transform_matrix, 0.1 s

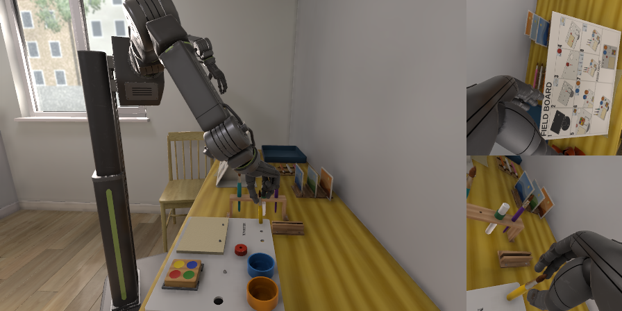R 285 -616 164, 13 5 -99, 94 33 14, 21, tips 13 23 104, 20 56 105, 5 57 105, -8 34 55, -18 33 50. L 402 101 440, 6 47 -88, -56 74 36, 81, tips 13 10 103, 18 -89 104, 3 -90 105, -11 -90 102, -24 -88 86. Base. Camera 20 -1077 406, 37 89 -25, 92 -38 0
right matrix: -0.329 0.936 0.126 0.285 0.944 0.325 0.052 -0.616 0.007 0.136 -0.991 0.164; gripper: 0.021; thumb: 0.013 0.023 0.104; index: 0.020 0.056 0.105; middle: 0.005 0.057 0.105; ring: -0.008 0.034 0.055; little: -0.018 0.033 0.050
left matrix: -0.823 -0.564 0.063 0.402 -0.473 0.744 0.473 0.101 -0.314 0.360 -0.879 0.440; gripper: 0.081; thumb: 0.013 0.010 0.103; index: 0.018 -0.089 0.104; middle: 0.003 -0.090 0.105; ring: -0.011 -0.090 0.102; little: -0.024 -0.088 0.086
base: 0.000 0.000 0.000

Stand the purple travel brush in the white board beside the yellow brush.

right matrix: -0.378 0.920 0.106 0.293 0.925 0.369 0.091 -0.606 0.044 0.132 -0.990 0.211; gripper: 0.026; thumb: 0.013 0.019 0.104; index: 0.020 0.060 0.105; middle: 0.005 0.060 0.105; ring: -0.008 0.034 0.056
left matrix: -0.824 -0.563 0.063 0.402 -0.472 0.743 0.474 0.101 -0.314 0.360 -0.878 0.440
